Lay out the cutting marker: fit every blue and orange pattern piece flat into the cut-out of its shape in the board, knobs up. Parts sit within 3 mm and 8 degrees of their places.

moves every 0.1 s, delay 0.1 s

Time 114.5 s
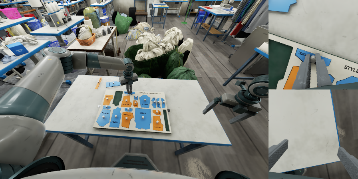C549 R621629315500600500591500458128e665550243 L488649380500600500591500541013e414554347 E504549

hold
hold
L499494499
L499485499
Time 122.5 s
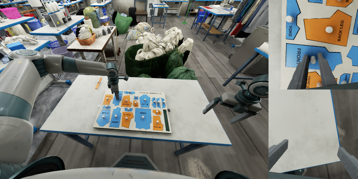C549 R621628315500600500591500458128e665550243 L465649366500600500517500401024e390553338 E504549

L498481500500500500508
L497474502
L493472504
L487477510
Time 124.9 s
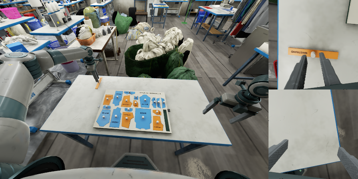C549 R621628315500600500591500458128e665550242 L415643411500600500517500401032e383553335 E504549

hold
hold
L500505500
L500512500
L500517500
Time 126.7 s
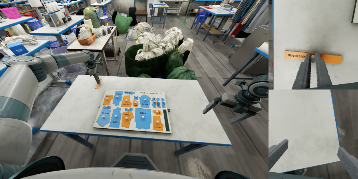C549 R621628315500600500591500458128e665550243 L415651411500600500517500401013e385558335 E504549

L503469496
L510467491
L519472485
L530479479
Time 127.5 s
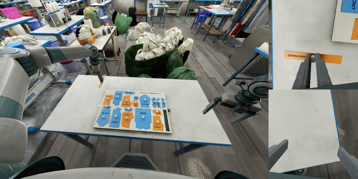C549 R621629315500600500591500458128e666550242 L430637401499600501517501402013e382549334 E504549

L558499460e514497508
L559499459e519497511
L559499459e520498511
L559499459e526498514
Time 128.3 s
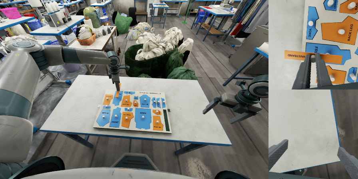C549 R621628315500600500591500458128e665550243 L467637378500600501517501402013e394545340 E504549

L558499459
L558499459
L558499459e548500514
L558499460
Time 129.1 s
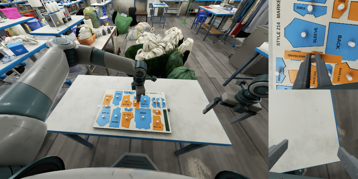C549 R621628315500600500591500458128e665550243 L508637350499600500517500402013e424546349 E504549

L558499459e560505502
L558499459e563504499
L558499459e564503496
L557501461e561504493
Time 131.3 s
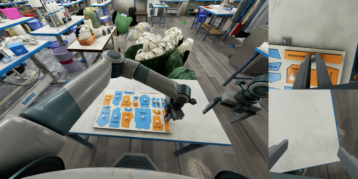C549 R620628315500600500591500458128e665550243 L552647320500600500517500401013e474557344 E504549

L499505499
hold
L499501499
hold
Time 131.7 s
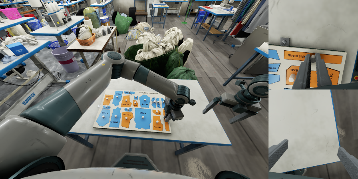C549 R620628315500600500591500458128e665550243 L552649320500600500517500402013e474558344 E504549

hold
L499500500500500500512
hold
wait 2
L499492499
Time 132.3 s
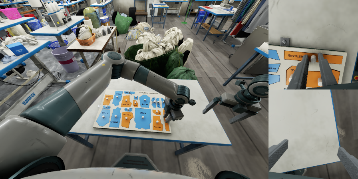C549 R620628315500600500591500458128e665550243 L552649321500600500517500401025e474558344 E504549

L499481499
L497465499500500500507e496476503
Re500500502 L494451499
L486443499500500500533
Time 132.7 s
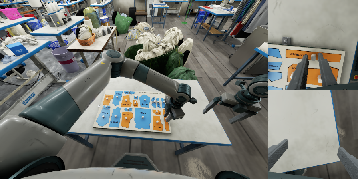C549 R620628315500600500591500458128e665550243 L552644321500600500517500402031e473555344 E504549

L475441500
L461448501500500500535
L449459503
L438472504500500500534
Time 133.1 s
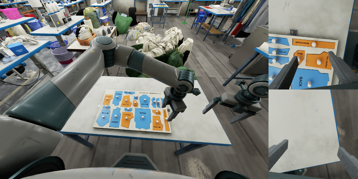C549 R620628315500600500591500458128e665550243 L545626321500600500517500402094e465542347 E504549

L432483504
L428490503
L427495503e429494502
L426498503e428496498
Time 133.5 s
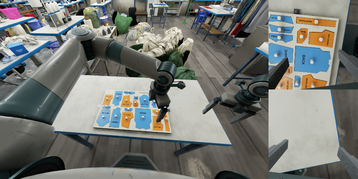C549 R621628315500600500591500458128e665550243 L525619323501600501517501402128e445537350 E504549

L426499504e426498494
L427500504e427498489
L427500504
L427500503
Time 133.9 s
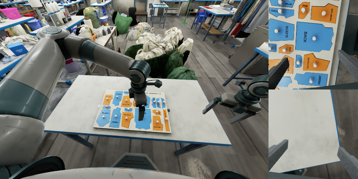C549 R621629315500600500591500458128e665550243 L501619324501600501517501401128e420536348 E504549

L426499503
L426499503
L426500503
L427500504e424501456
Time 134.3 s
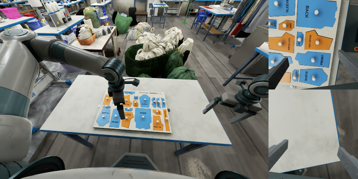C549 R621628315500600500591500458128e665550243 L477618326501600500517500401128e394536340 E504549

L427500504
L428499504
L431499503
L438499503
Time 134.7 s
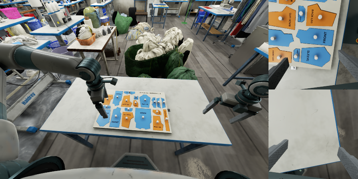C549 R621628315500600500591500458128e665550243 L454618327501600500517500401128e369537324 E504549

L447500502
L460500502
L472500501
L483499500
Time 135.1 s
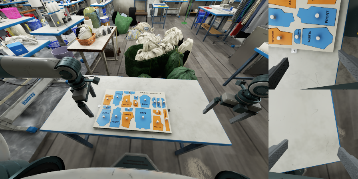C549 R621628315500600500591500458128e666550243 L436618329501600500517500401128e354540308 E504549

hold
hold
hold
hold
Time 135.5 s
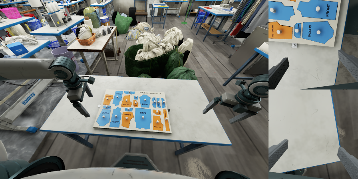C549 R621628315500600500591500458128e666550243 L431618329500600500517500402128e351540304 E504549

hold
hold
L500500500
hold
hold
L500500499
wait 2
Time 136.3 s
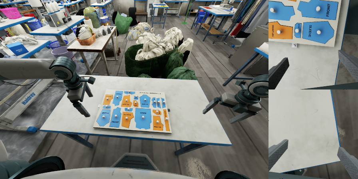C549 R621628315500600500591500458128e666550243 L431619329500600500517500402128e351540304 E504549

hold
hold
hold
hold
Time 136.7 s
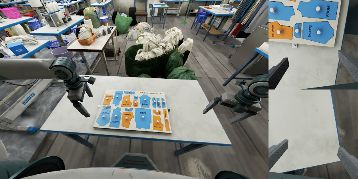C549 R621628315500600500591500458128e666550243 L432619329500600500517500402128e351540304 E504549

hold
hold
hold
hold
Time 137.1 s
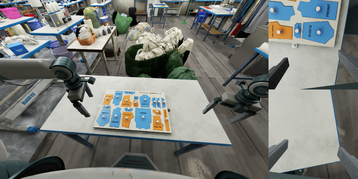C549 R621628315500600500591500458128e666550243 L432619329500600500517500402128e351540304 E504549

done
